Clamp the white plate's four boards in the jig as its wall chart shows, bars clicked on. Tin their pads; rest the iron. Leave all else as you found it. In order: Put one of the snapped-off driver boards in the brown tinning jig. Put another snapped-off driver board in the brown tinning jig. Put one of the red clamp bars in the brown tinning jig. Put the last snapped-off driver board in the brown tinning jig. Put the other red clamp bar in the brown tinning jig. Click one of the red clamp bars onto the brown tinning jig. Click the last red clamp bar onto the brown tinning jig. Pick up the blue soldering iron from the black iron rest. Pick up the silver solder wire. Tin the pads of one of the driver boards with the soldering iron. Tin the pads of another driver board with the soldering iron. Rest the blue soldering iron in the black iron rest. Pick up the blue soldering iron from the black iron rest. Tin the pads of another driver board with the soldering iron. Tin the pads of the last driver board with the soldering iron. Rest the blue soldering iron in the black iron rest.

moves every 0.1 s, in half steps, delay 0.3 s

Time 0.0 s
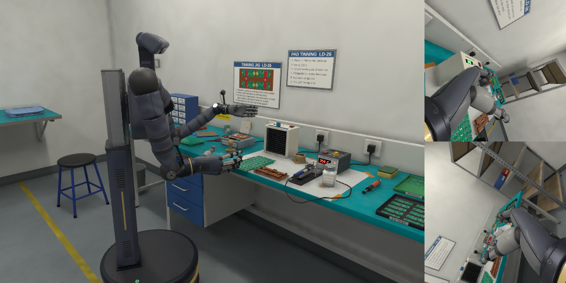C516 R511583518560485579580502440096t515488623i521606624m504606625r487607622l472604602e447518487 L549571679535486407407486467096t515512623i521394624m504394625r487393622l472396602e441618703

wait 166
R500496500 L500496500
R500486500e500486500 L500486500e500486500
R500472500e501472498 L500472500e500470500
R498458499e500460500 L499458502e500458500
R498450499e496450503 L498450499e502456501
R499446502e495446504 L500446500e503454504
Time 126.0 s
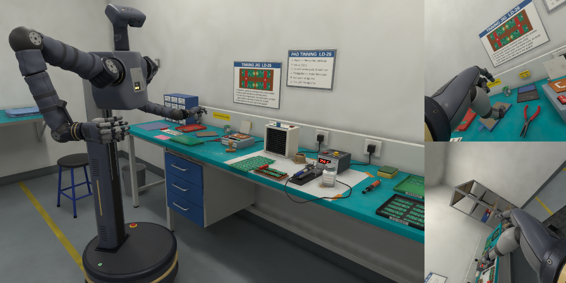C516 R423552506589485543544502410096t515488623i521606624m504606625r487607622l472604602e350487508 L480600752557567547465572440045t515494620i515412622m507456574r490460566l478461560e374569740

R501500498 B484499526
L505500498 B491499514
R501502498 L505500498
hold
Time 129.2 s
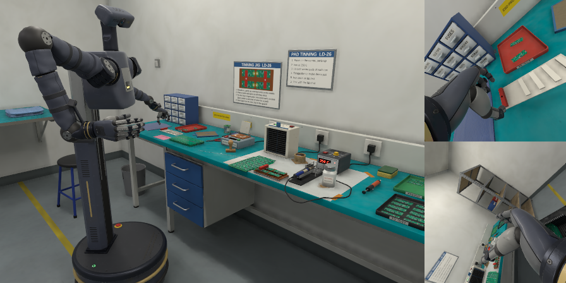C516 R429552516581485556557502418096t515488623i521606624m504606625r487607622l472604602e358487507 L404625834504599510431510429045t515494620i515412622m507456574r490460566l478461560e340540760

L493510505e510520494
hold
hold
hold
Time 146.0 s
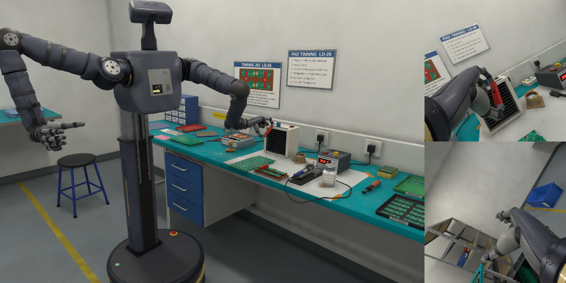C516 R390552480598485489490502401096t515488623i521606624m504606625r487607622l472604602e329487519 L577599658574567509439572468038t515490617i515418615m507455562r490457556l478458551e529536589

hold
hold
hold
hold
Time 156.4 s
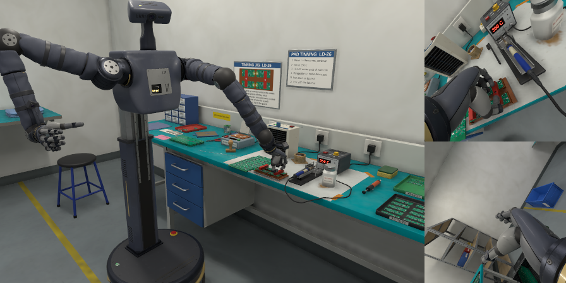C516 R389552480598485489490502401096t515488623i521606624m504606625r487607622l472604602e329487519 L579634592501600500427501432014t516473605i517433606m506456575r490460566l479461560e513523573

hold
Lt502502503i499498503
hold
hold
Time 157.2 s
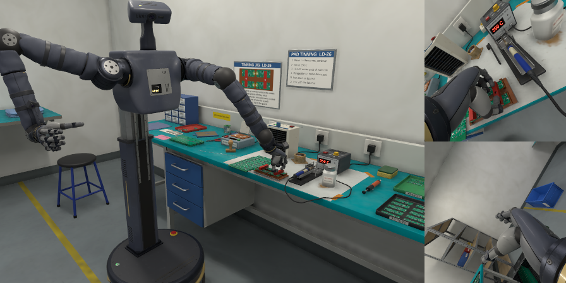C516 R389552480598485489490502401096t515488623i521606624m504606625r487607622l472604602e329487519 L579634592501600500427501432014t517474606i517433607m506456575r490460566l479461560e513522574

hold
Lt503502504i499496504
hold
hold
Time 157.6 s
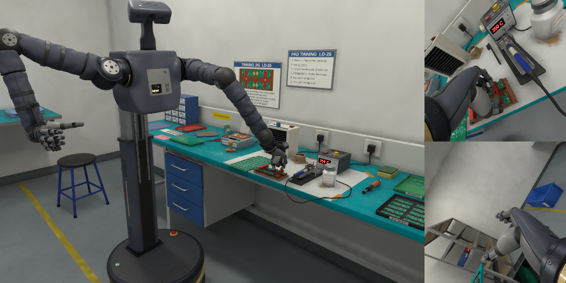C516 R389552480598485489490502401096t515488623i521606624m504606625r487607622l472604602e329487519 L579634592501600500427501432014t517474606i517433607m506456575r490460566l479461560e513522574

hold
Lt504502503i499495503
hold
hold
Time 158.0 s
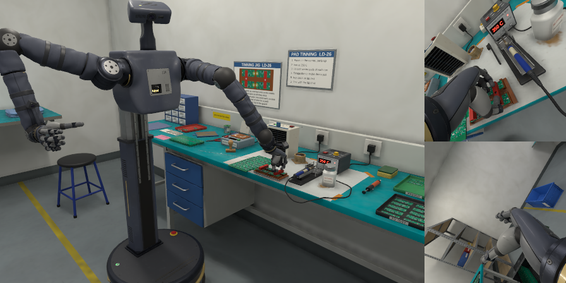C516 R389552480598485489490502401096t515488623i521606624m504606625r487607622l472604602e329487519 L579634592501600500427501432013t517473607i517433608m506456575r490460566l479461560e513522574

Li498495503
hold
Li498494504
hold
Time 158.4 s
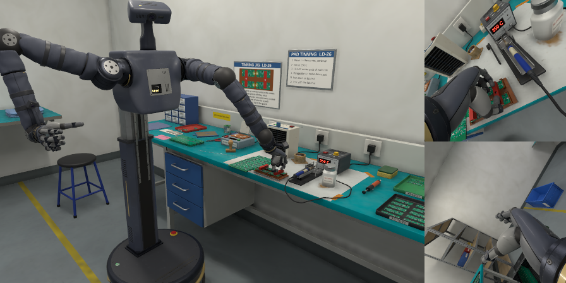C516 R389552480598485489490502401096t515488623i521606624m504606625r487607622l472604602e329487519 L579634592501600500427501432013t517473606i517433607m506456575r490460566l479461560e513522574

Lt504503503
hold
hold
hold
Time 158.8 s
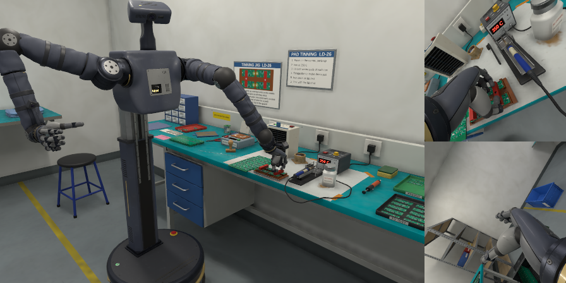C516 R389552480598485489490502401096t515488623i521606624m504606625r487607622l472604602e329487519 L579634592501600500427501432013t517473606i517433607m506456575r490460566l479461560e513522573

Li498493504
Lt505503503
hold
hold
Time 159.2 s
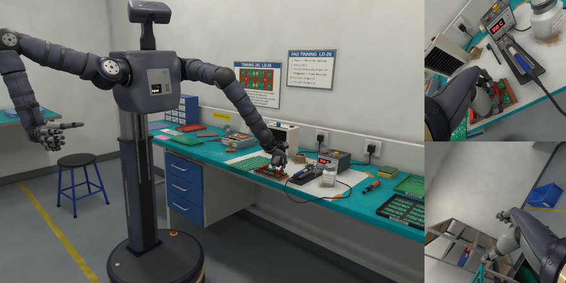C516 R389552480598485489490502401096t515488623i521606624m504606625r487607622l472604602e329487519 L579634592501600500427501432013t517473606i517433607m506456575r490460566l479461560e513522573

hold
Li498492504
hold
hold
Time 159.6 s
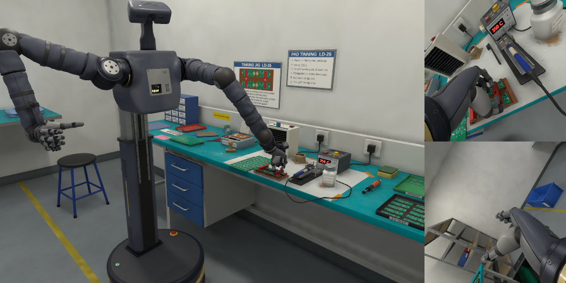C516 R389552480598485489490502401096t515488623i521606624m504606625r487607622l472604602e329487519 L579634592501600500427501432013t517473606i517433607m506456575r490460566l479461560e513522573

Lt505504503
hold
Li498492504
hold
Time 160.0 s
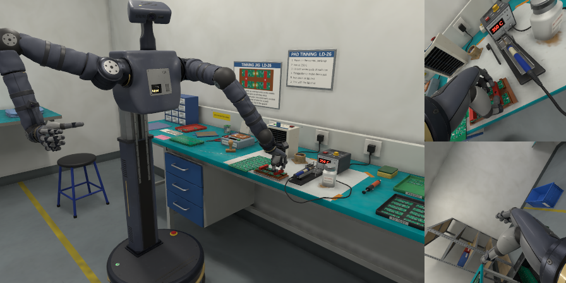C516 R389552480598485489490502401096t515488623i521606624m504606625r487607622l472604602e329487519 L579634592501600500427501432013t517473606i517433607m506456575r490460566l479461560e513522573

hold
Li498491504
Lt506504503
hold
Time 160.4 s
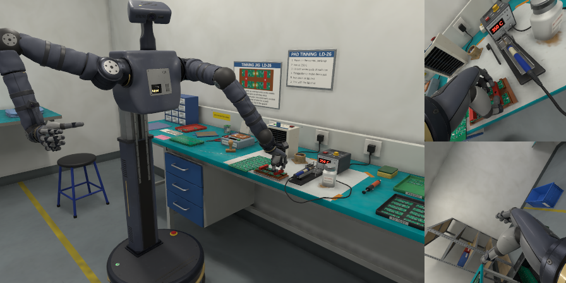C516 R389552480598485489490502401096t515488623i521606624m504606625r487607622l472604602e329487519 L579634592501600500427501432013t517473606i517433607m506456575r490460566l479461560e513522573

hold
Lt505505503
hold
Li498491504
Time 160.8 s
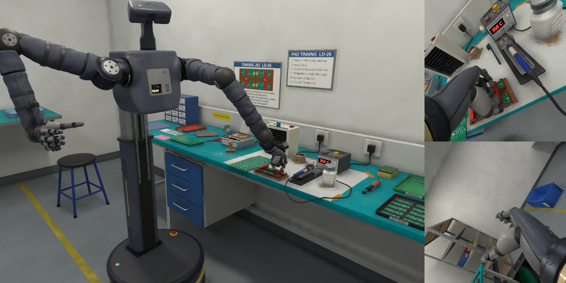C516 R389552480598485489490502401096t515488623i521606624m504606625r487607622l472604602e329487519 L579634592501600500427501432014t517473606i517433607m506456575r490460566l479461560e513522573

hold
hold
hold
hold
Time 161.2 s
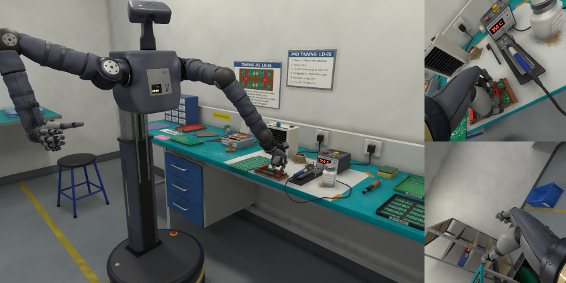C516 R389552480598485489490502401096t515488623i521606624m504606625r487607622l472604602e329487519 L579634592501600500427501432014t518474606i517433607m506456575r490460566l479461560e513522573

hold
Lt504505503i497490505
hold
hold
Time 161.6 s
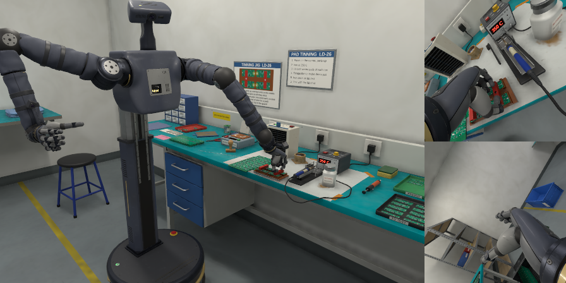C516 R389552480598485489490502401096t515488623i521606624m504606625r487607622l472604602e329487519 L579634592501600500427501432014t518474606i517433607m506456575r490460566l479461560e513522573

hold
hold
Lt503505503
hold
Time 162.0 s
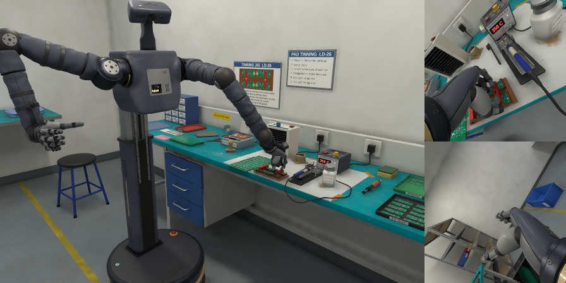C516 R389552480598485489490502401096t515488623i521606624m504606625r487607622l472604602e329487519 L579634592501600500427501432014t518474606i517433607m506456575r490460566l479461560e513522573

hold
Lt503504503i498489505
Li497489505
Lt502504502
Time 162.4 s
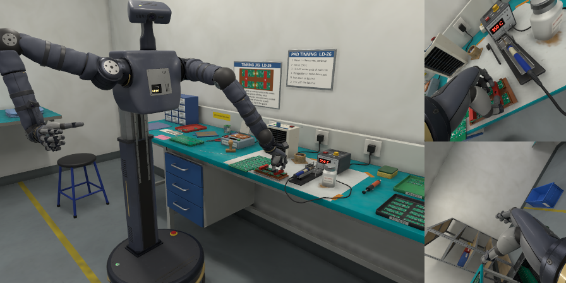C516 R389552480598485489490502401096t515488623i521606624m504606625r487607622l472604602e329487519 L579634592501600500427501432014t518474606i517433607m506456575r490460566l479461560e513522573

hold
hold
hold
Lt500501501i499499502m500500499r500500499l500500499
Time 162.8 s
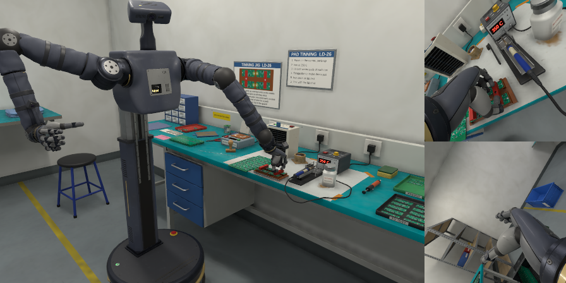C516 R389552480598485489490502401096t515488623i521606624m504606625r487607622l472604602e329487519 L579634592501600500427501432014t518474606i517433607m506456575r490460566l479461560e513522573

Lt500497500i501503500m500500497r500500497l500500498
Lt500495499i501506498l501500497
Lm500500497r500500497
Lm500500497r500500497l501500497
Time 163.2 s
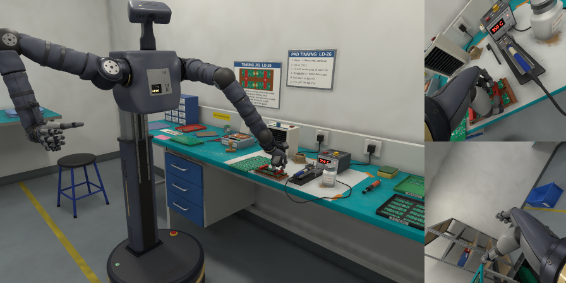C516 R389552480598485489490502401096t515488623i521606624m504606625r487607622l472604602e329487519 L579634592502600500427501432014t517474605i517433607m506456574r490460566l479461559e513523573

Li500501501m500500497r500500497
Lt501499502i500499502m500500497r500500497l500500498
Lt500501502i499498502m500500497l500500498
Lr500499499l500499499
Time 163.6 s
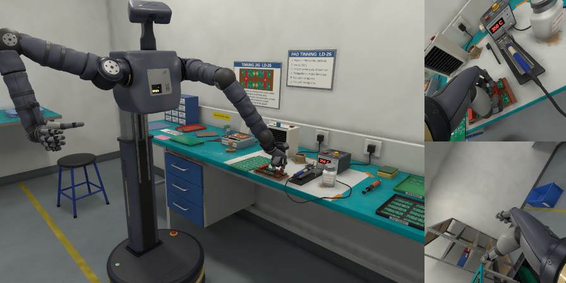C516 R389552480598485489490502401096t515488623i521606624m504606625r487607622l472604602e329487519 L579635592501600500427501432009t517471603i518437605m506456570r490460562l479460556e513523573

Lt500503503i499497503m500500501l500499500
Lm500500502r500499501l500500501
Lm500500503r500500502l500501502
Lt500503503m500500503r500500503l500501502
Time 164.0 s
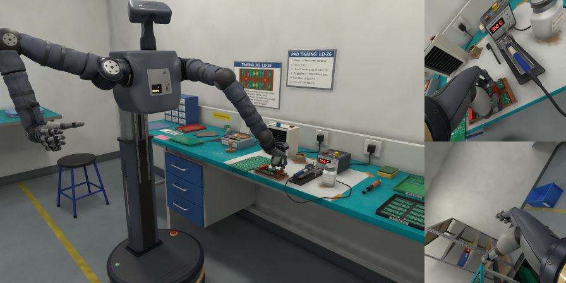C516 R389552480598485489490502401096t515488623i521606624m504606625r487607622l472604602e329487519 L579635592501600500427501432008t517470603i518437604m506456566r490460560l479460554e513523573

Li499496503l500500502
Lm500500502r500500502
Ll501500501
hold
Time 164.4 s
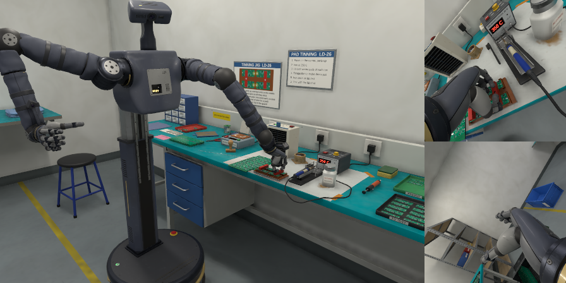C516 R389552480598485489490502401096t515488623i521606624m504606625r487607622l472604602e329487519 L579635592501600500427501432008t517470603i518437605m506457570r490460562l478461556e513523573

Lt500504503m500500501r500500501l500500501
hold
Lm500500501
hold
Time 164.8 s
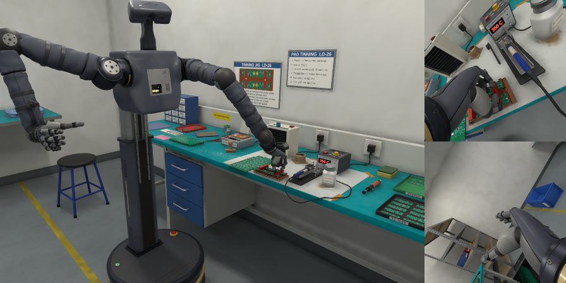C516 R389552480598485489490502401096t515488623i521606624m504606625r487607622l472604602e329487519 L579635592501600500427501432008t517469603i518437605m506457571r490460564l479460557e513523573

hold
hold
hold
hold
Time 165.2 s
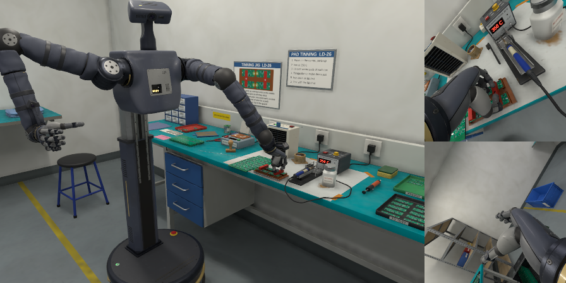C516 R389552480598485489490502401096t515488623i521606624m504606625r487607622l472604602e329487519 L579635592501600500427501432008t517470603i518437605m506457572r490460564l478460558e513523573

hold
hold
hold
hold
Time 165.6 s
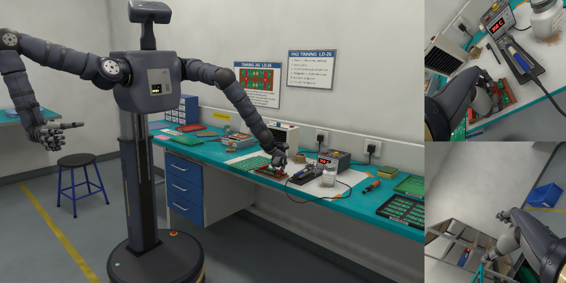C516 R389552480598485489490502401096t515488623i521606624m504606625r487607622l472604602e329487519 L579635592501600500427501432008t517470603i518437605m506457572r490460564l478460558e513523573

L499502502
L497484505
L485474519510500507500e489476492
L468472535517500516500i500499500m500500502r500500502l500500501e485480490
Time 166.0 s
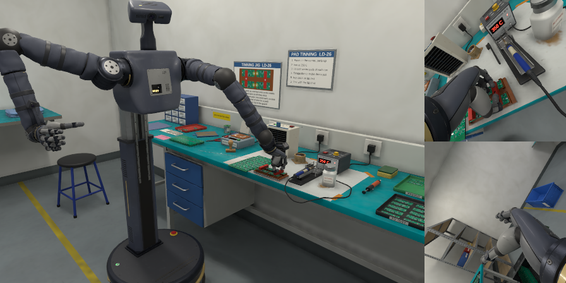C516 R389552480598485489490502401096t515488623i521606624m504606625r487607622l472604602e329487519 L579634592501600500427501432008t517470604i518437605m506457572r490460564l478460558e513523573

L453480547523500521500e492484494
L447492554527500526500e496494498
L452500554526500527500l501501501e500504500
L459506548524500524500
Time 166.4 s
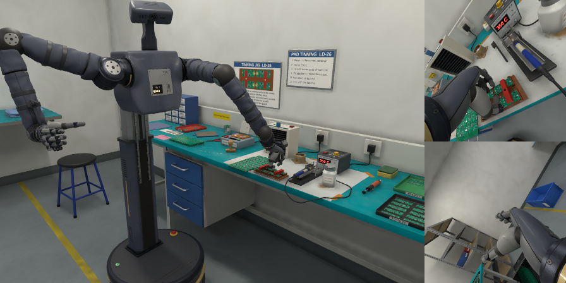C516 R390552480598485489490502401096t515488623i521606624m504606625r487607622l472604602e330487519 L574630598493599508427501432013t517473606i517433608m506457574r490460565l478460559e511519572

L472520533517500516500
L486528513
L496526503
L500522500
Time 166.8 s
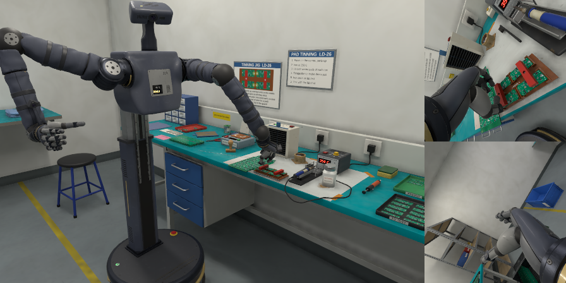C516 R390552480598485489490502401096t515488623i521606624m504606625r487607622l472604602e330487520 L563630609476594526427500432014t517473606i517433607m506457574r490460566l479461560e510518572

L500522500
L498524499t501501501i500499502
L498524499
L498522499
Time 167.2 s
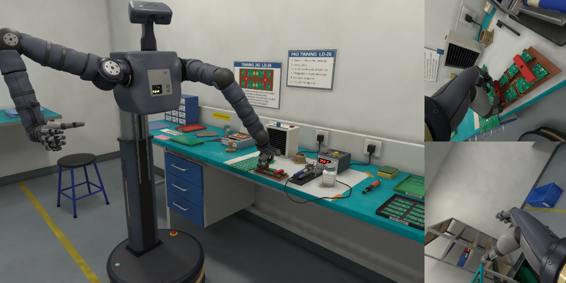C516 R389552480598485489490502401096t515488623i521606624m504606625r487607622l472604602e329487520 L563634610475593528427501432013t516473606i518433606m506457574r490460566l479461560e511523572

L499506497t503502502i499499503
L502486496i499498504
L505464496501500503500t503502502
L509444491t501500501i500500501
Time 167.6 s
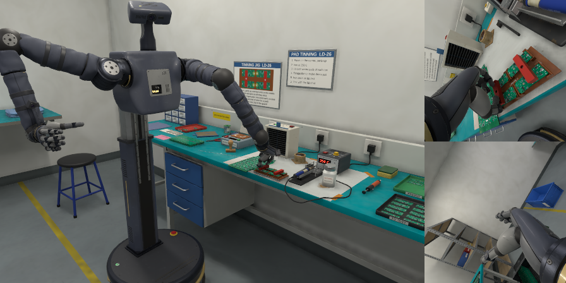C516 R389552480598485489490502401096t515488623i521606624m504606625r487607622l472604602e329487519 L563634610476593527427501432013t516473605i518433606m506457574r490460566l479461560e511523572

L519434485t499495498i501506497m500500499r500500499l500500499
L532432478t499498499i501503498m500499500r499500500l500499500
L545432474t499496498i501505497m500500499r500500499l500500499
L549432471t500500501i500499500m500500501r500500501l500500501
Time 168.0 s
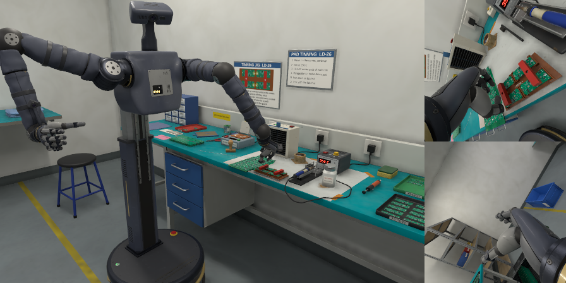C516 R390552480598485489490502401096t515488623i521606624m504606625r487607622l472604602e330487520 L564625608475593527427500432015t519474607i517432609m506457574r490460566l479461560e511517572

L549434471t500501501
L543438473
L533452479
L521468486r500500499
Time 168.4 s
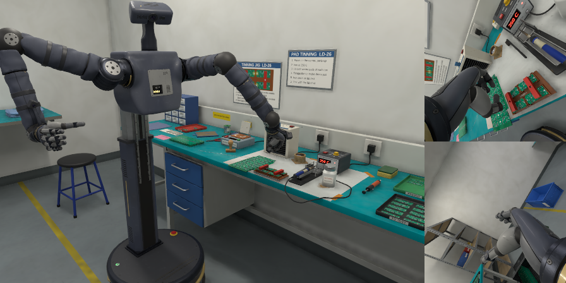C516 R390552480598485489490502401096t515488623i521606624m504606625r487607622l472604602e329487520 L573611602475593527427500432009t518471606i518436607m506457574r490460566l479461560e513507573

L510486494
hold
L500500500
hold
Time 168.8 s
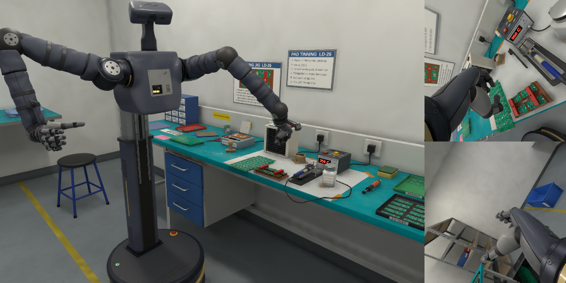C516 R390552480598485489490502401096t515488623i521606624m504606625r487607622l472604602e329487520 L580601598475593528427500432011t518472607i518434607m506457575r490460566l479461560e515501576

L500500500
hold
hold
hold
